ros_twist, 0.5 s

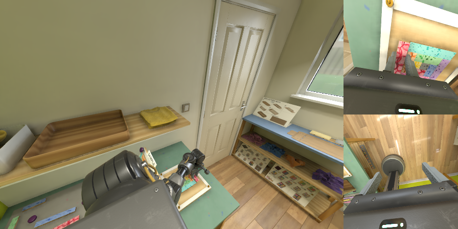R 458 -279 454, 0 0 -100, 0 -100 0, 110. L 506 469 45, 0 0 -100, -100 -2 0, 25. Base. Head 61 28. Camera 95 80 850, 43 77 -47, 87 -49 0

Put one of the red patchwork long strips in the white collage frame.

right_twist: {linear: {x: 0.000, y: 0.000, z: 0.000}, angular: {x: 0.00, y: 0.00, z: 0.00}}
right_gripper: {position: 0.110}
left_twist: {linear: {x: -0.005, y: -0.001, z: -0.007}, angular: {x: 0.00, y: 0.00, z: 0.00}}
left_gripper: {position: 0.019}
cmd_vel: {linear: {x: 0.000, y: 0.000}, angular: {z: 0.000}}
head: {pan: 0.00, tilt: 0.00}
